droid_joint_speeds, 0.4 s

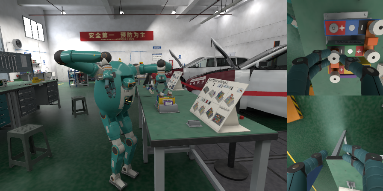R joints 72 113 -53 122 94 -77 -87, 395 -449 205, 28 -16 -95, -46 84 -28, 31, tips 0 -25 146, 12 24 147, -12 24 147. L joints 93 47 -62 105 -87 97 112, 435 76 148, 0 -2 -100, 81 58 -2, 17, tips 0 17 145, 12 -17 146, -12 -17 146. Torso joints 470. Base. Camera 1101 -1073 378, -58 79 -19, 81 59 -3

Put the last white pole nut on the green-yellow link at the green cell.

[0.00, 0.00, 0.00, 0.00, 0.00, 0.00, 0.00, 0.75, 0.000, 0.000, 0.000, 0.000, 0.000, 0.000, 0.000, 0.000, 0.000, -0.01, -0.04, 0.03, -0.02, -0.03, 0.05, -2.20, 0.98, 0.000, 0.000, 0.000, 0.000, 0.000, 0.000, 0.000, 0.000, 0.000, 0.000, 0.000, 0.000, 0.000]
